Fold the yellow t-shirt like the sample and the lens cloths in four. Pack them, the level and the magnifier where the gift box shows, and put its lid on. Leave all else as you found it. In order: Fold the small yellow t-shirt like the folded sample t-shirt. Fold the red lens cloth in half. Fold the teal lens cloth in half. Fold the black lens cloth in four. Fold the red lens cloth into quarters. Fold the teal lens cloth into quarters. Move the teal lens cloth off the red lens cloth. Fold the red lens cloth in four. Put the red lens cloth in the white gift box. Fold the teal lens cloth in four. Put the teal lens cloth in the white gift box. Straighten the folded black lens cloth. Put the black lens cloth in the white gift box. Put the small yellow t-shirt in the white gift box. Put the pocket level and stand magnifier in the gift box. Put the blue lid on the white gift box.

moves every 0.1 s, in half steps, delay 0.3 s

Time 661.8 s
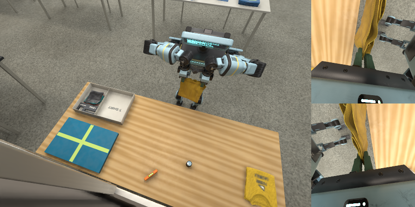C557 R546717442503600503469504405007e486680488 L579716431499600504531496595008e654679432

R514490544508500498500 L514490544508500498500
R510492532506500498500 L509494531506500498500
R505498515 L505498515
R501500504
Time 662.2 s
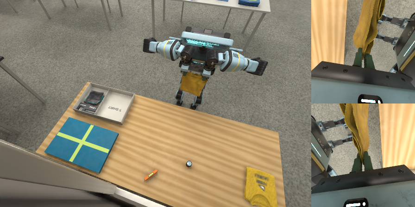C557 R549714453505599511469512406007e485678490 L582712443502599512531488594008e656677434

hold
hold
hold
hold
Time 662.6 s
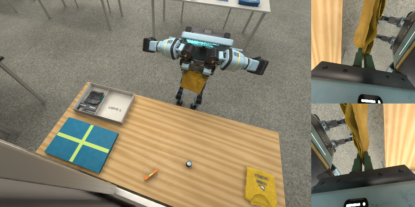C557 R550713456506599512469514406007e484678491 L583712446503599513531486594008e657676434

hold
hold
hold
hold
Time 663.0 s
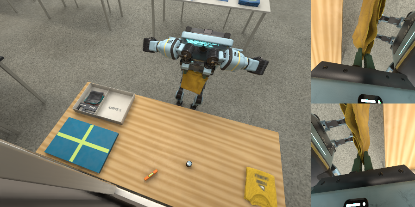C557 R550713456506599512469514406007e484678491 L583712446503599513531486594008e657676434

hold
hold
hold
hold
